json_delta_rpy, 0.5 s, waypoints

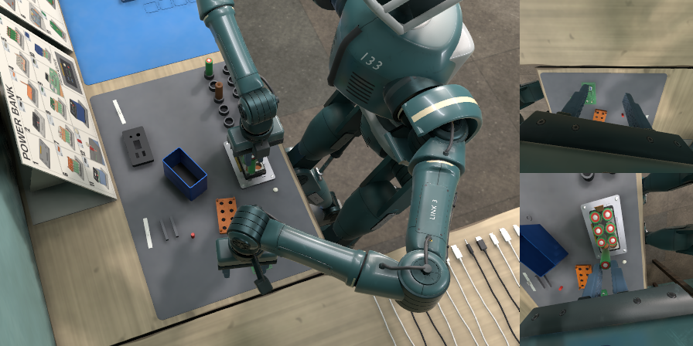R 345 48 106, -1 0 -100, -100 0 1, 17. L 457 296 137, 0 1 -100, 98 -22 0, 62. Base. Camera 662 723 1432, -21 -42 -88, -93 35 6

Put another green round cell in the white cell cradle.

{"right": {"position": {"x": 0.4, "y": -11.8, "z": -11.1}, "grip": 0.08}, "left": {"position": {"x": -0.1, "y": 0.0, "z": 0.0}}}
